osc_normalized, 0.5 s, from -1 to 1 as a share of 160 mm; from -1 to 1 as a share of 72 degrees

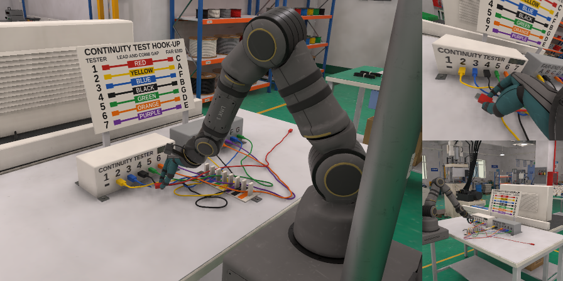R 507 48 45, 25 40 -88, 84 -54 -1, 5, tips 13 27 104, 14 51 105, 6 37 53. Base. Camera -179 617 525, 62 -69 -37, -73 -68 3

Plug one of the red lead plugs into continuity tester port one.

[0.082, 0.382, 0.051, -0.040, -0.010, -0.288, 1.00, 0.002, 0.015, -0.006, 0.001, -0.013, -0.012, 0.000, 0.000, 0.000, 0.000, 0.000, 0.000]
